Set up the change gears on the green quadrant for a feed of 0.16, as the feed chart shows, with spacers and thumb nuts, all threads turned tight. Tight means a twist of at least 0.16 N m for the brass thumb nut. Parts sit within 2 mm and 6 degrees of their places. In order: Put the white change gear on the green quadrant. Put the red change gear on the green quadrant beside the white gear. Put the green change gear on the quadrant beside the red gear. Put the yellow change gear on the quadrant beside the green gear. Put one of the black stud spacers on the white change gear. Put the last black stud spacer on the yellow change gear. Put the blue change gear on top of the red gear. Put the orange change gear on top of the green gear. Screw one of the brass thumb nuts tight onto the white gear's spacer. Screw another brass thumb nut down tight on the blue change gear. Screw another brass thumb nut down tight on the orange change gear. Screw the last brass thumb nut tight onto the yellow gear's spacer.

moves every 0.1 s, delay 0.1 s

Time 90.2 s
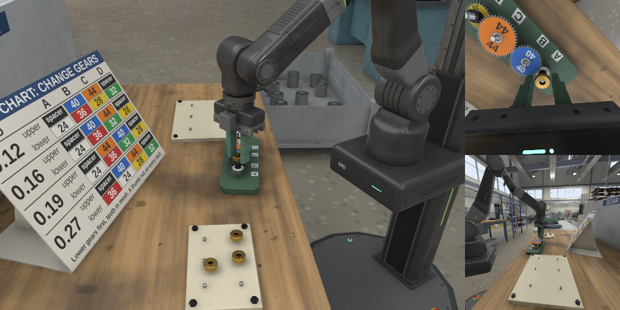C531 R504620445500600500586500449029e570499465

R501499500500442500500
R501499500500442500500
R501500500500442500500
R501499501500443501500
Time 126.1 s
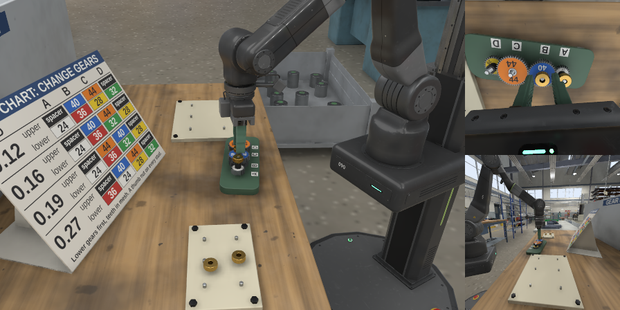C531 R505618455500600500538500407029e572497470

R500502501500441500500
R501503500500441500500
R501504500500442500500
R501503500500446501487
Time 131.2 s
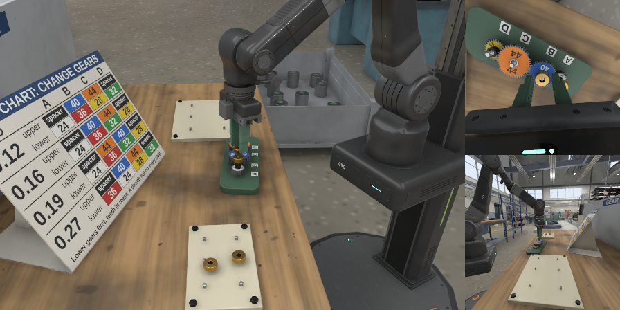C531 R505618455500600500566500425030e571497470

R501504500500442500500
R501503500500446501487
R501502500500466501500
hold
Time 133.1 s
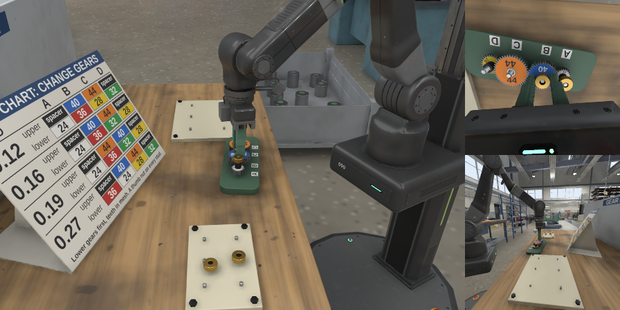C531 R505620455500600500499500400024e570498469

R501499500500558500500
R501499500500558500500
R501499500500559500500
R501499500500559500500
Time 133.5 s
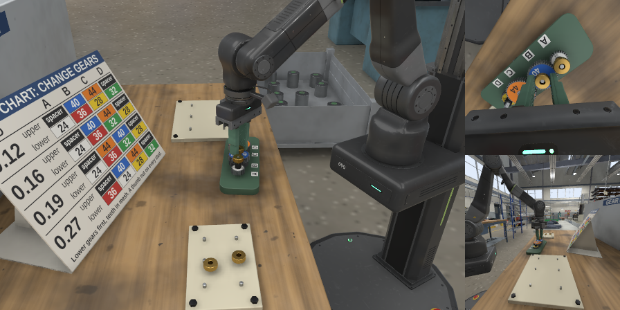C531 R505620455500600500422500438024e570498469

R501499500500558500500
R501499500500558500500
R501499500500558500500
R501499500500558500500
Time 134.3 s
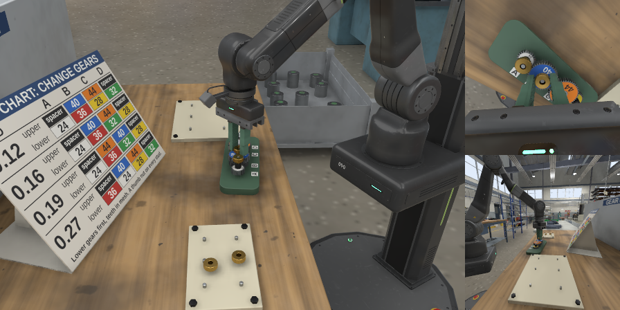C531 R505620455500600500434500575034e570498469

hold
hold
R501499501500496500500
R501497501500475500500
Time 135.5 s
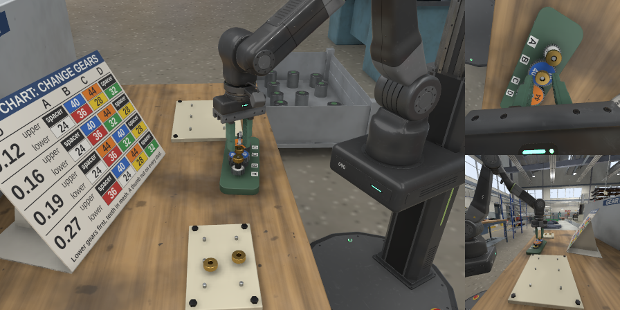C531 R505618455500600500426500433030e572497470

R501499500500441500500
R501499501500442500500
R501500501500442500500
R501500500500442500500
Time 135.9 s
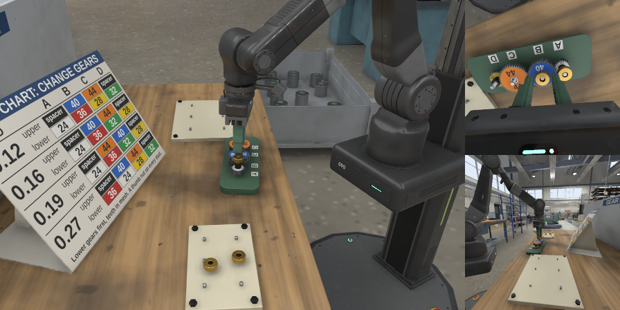C531 R505618455500600500506500400030e572497470

R501500500500442500500
R501502500500442500500
R501505500500442500500
R501505500501442500500
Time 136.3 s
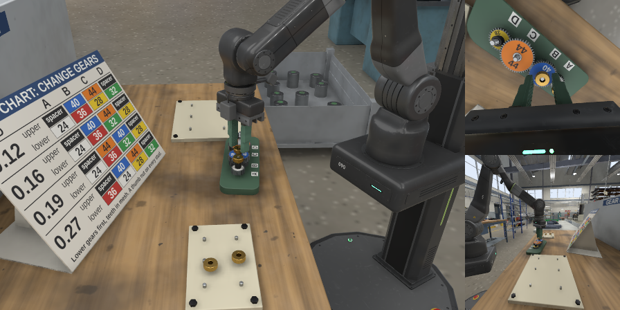C531 R505619455500600500581500441030e571498470

R500504501501446500486
R501502501500466500500
R501500500
hold
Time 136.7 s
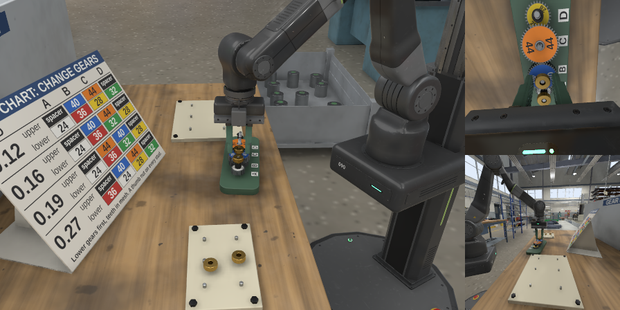C531 R505620455500600500600500501025e570498469

hold
R501499500500500500500
hold
hold
R501499500500525500500
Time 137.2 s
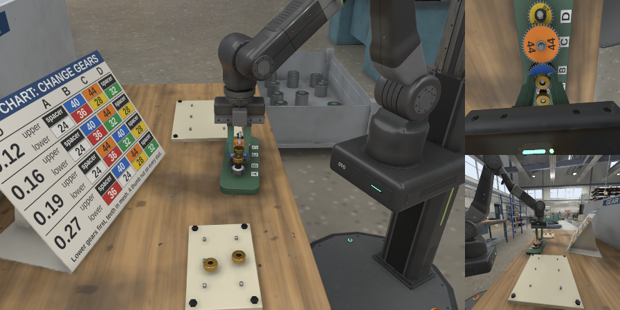C531 R505620455500600500600500501024e570498469

R501499500500549500500
R501499500500557500500
R501499500500558500500
R501499500500558500500
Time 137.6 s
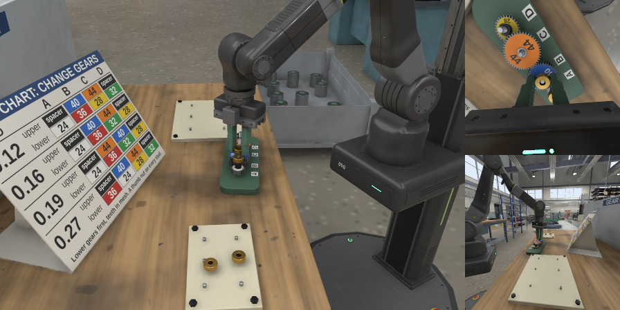C531 R505621455500600500570500428024e570498469

R501499500500558500500
R501499500500559500500
R501499500500559500500
R501499500500558500500
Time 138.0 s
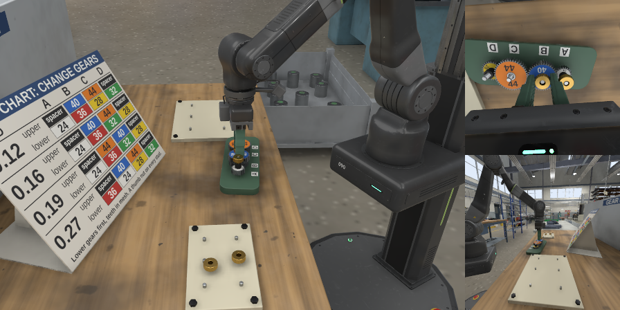C531 R505621455500600500488500401024e570498469

R501499501500558500500
R501499501500558500500
R501499501501558500500
R501499501501558500500
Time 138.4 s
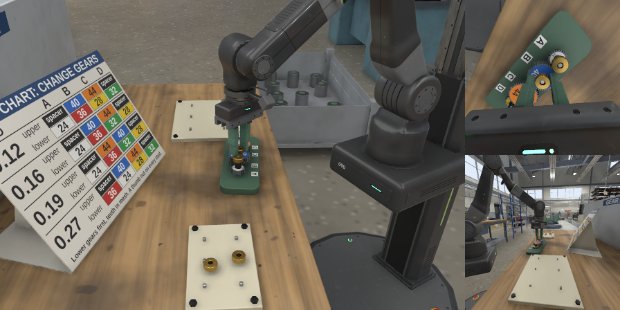C531 R505621455500600500415500447024e570498469

R501499501500558500500
R501499501500559500500
R501499501500559500500
R501499501500558500500
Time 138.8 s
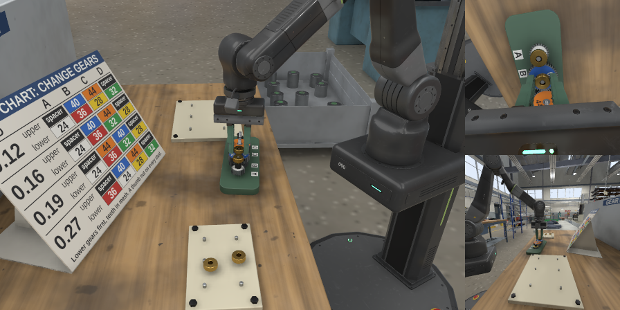C531 R505621455500600500405500532024e570498469

R501499501500554500510
R501499501500534500505
hold
hold
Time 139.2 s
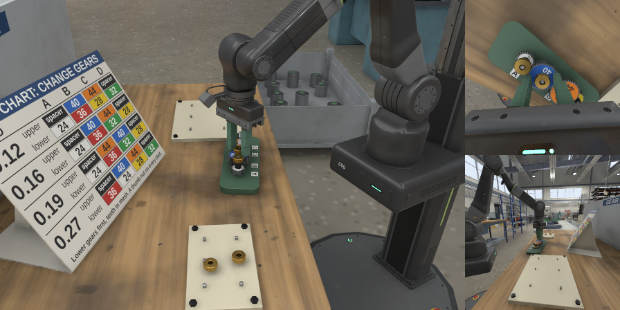C531 R505621455500600500434500575032e570498469

R501499500500500500500
hold
R501499500500496500500
R501497500500475500500
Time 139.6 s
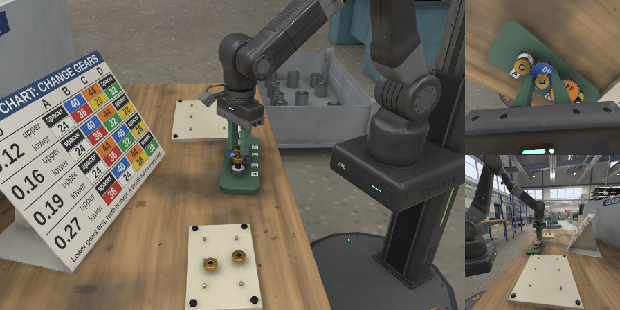C531 R505620455500600500433500574029e570498469

R501494500500453500500
R501493500500444500500
R501494500500442500500
R500497501500441500500
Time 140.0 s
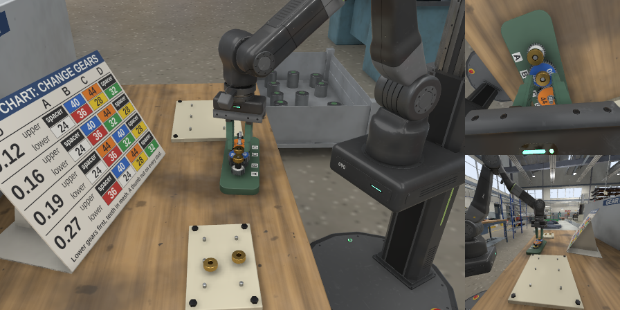C531 R505618455500600500400500504029e572497470

R501499501500442500500
R501499500500442500500
R501499500500442500500
R501499500500442500500
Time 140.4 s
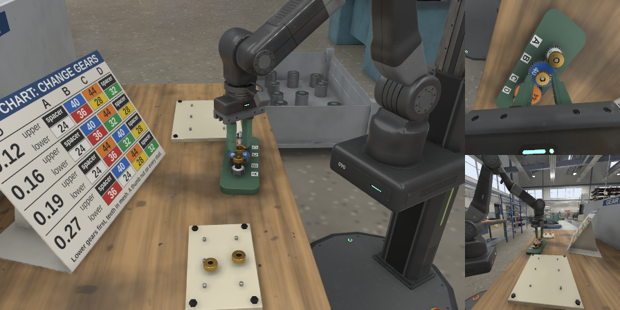C531 R505618455500600500434500425029e572497470

R501500501500442500500
R501500501500442500500
R501499500500442500500
R501499500500441500500
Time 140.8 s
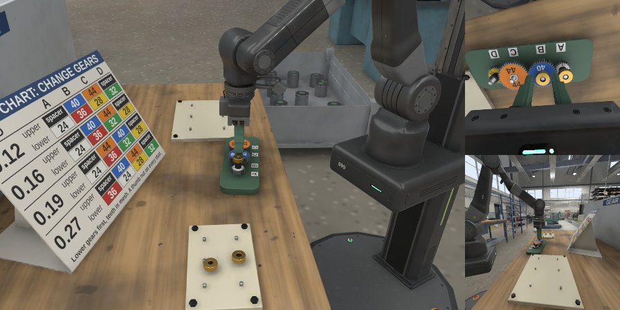C531 R505618455500600500516500401029e572497470

R500501500500441500500
R500503500500442500500
R501505500500442500500
R501505501500442500500
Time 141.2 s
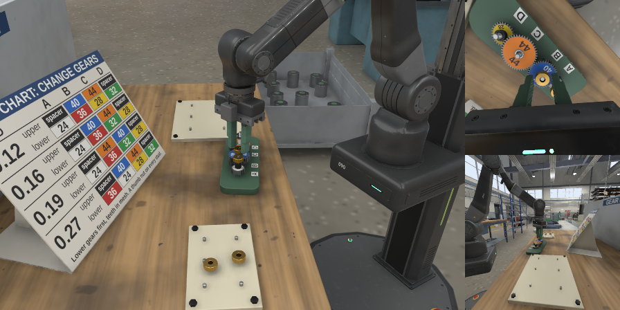C531 R505619455500600500587500451029e571498470

R501504501500446500487
R501502500500467500500
R501500500500488501500
hold
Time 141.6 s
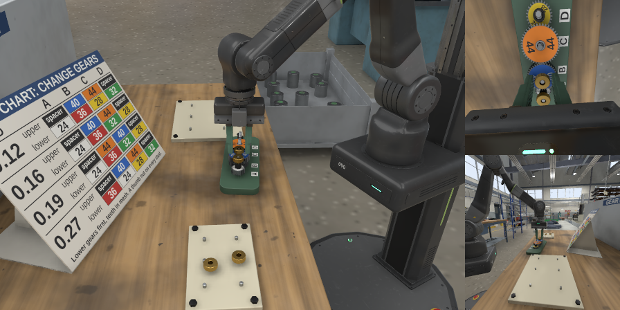C531 R505621455500600500600500501029e570498469

R501499500500500500500
hold
hold
R501499500500500500492
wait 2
R501499500500525500500
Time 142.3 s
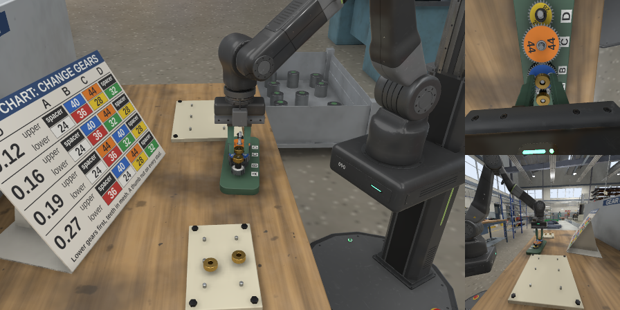C531 R505621455500600500600500501024e570498469

R501499500500550500500
R501499500500558500500
R501499500500558500500
R501499500500558500500
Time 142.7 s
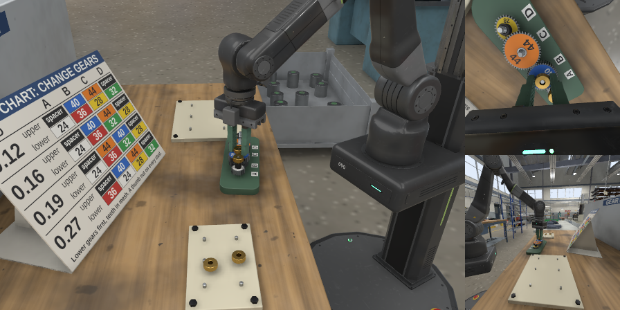C531 R505621455500600500569500428024e570498469

R501499500500558500500
R501499500500558500500
R501499500500558500500
R501499500500558500500
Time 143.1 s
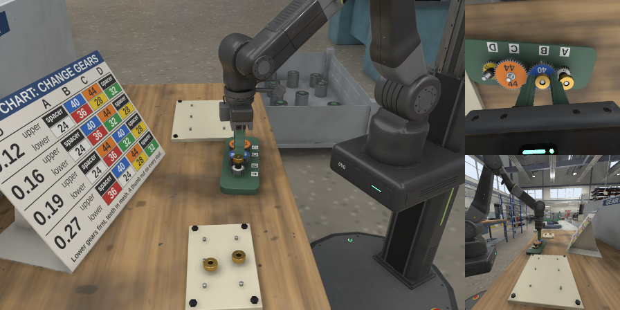C531 R505621455500600500488500401024e570498469

R501499501500559500500
R501499501500559500500
R501499501500558500500
R501499500500558500500
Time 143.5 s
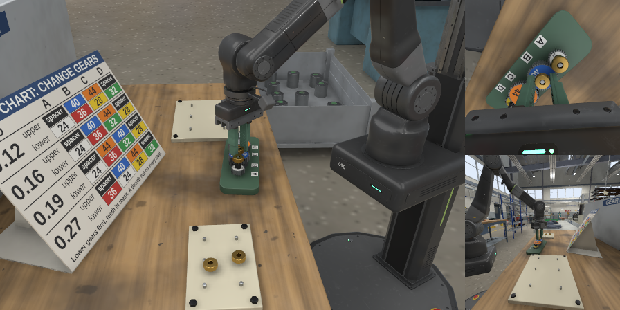C531 R505621455500600500415500447024e570498469

R501499500500558500500
R501499501500558500500
R501499501500558500500
R501499501500559500500
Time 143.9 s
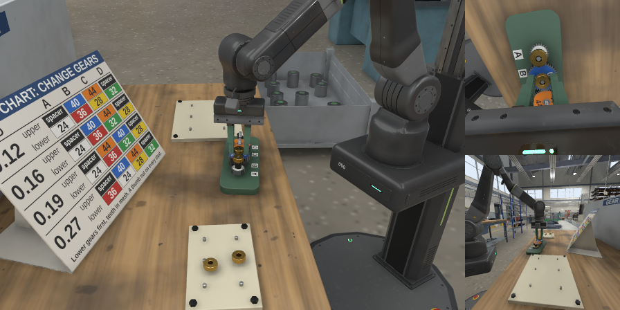C531 R505621455500600500405500532024e570498469

R501499501500555500510
R501499501500533500506
R501499501500511500500
hold
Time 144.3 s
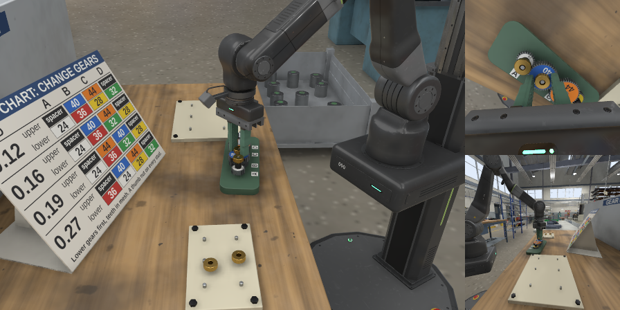C531 R505621455500600500434500575034e570498469

hold
hold
hold
hold
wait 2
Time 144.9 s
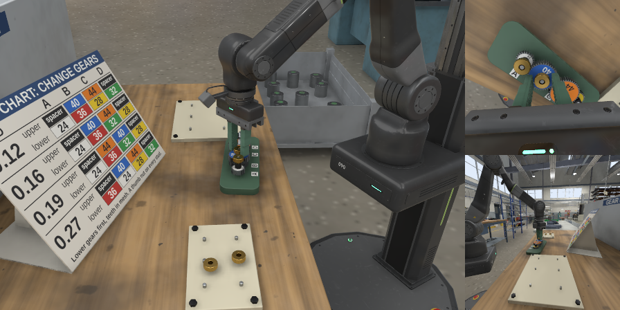C531 R505621455500600500434500575030e570498469

R501499500500496500500
R501497500500476500500
R501494500500454500500
R501493500500444500500
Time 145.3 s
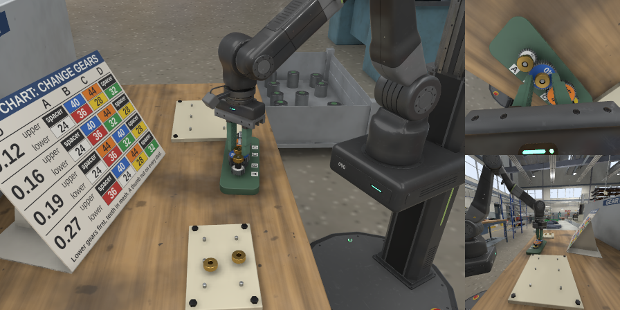C531 R505620455500600500412500547030e571498470

R501493500500442500500
R501496500500441500500
R501498501500441500500
R501499501500442500500
